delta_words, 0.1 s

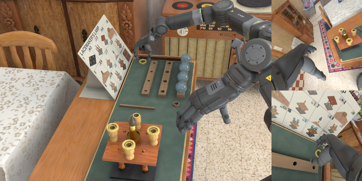R -13 909 1464, 0 100 -1, -92 1 39, 50, tips 15 14 125, 23 79 125, 7 79 125, -10 40 66, -21 39 60. L 141 561 581, 0 100 0, 100 0 4, 96, tips 15 12 123, 21 -106 124, 4 -106 125, -13 -107 122, -28 -104 102. Base. Camera 994, -4 61 79, 100 6 0

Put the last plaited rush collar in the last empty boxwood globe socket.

R left 2 down 19 away 50 cw 4 open 1t500500500r500500499l501500499 L right 0 tipaway 0 B500500500
